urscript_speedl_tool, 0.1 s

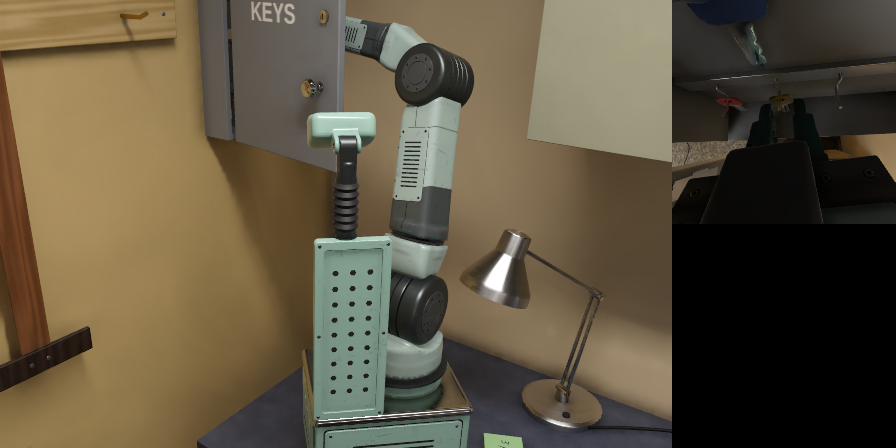R -173 250 1364, -59 72 36, 52 1 85, 22. Camera 877, 1 36 93, 100 -2 0

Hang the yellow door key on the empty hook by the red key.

speedl(in_tool([0.000, 0.000, 0.000, -0.03, 0.00, -0.03]), a=5)
rq_move(216)
